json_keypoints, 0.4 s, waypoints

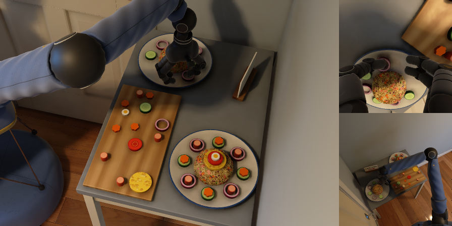R 686 -487 42, 0 1 -100, -95 32 0, 45, tips 0 -34 158, 15 33 160, -15 33 160. Base. Camera 55 -1270 1181, 36 48 -80, 81 -58 2
{"arm": {"points": [686.3, -487.7, 161.7, 717.2, -497.2, 41.6, 655.6, -476.0, 41.8], "thumb": [0.0, -34.3, 158.1], "index": [15.2, 33.1, 159.7], "middle": [-15.2, 33.5, 159.8]}, "base": [0.0, 0.0, 0.000]}

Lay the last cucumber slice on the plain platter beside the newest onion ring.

{"arm": {"points": [541.9, -512.9, 179.6, 564.3, -535.1, 59.3, 519.2, -487.9, 59.9], "thumb": [0.0, -34.6, 158.2], "index": [15.2, 32.7, 159.6], "middle": [-15.2, 33.1, 159.6]}, "base": [0.1, 0.1, 0.001]}
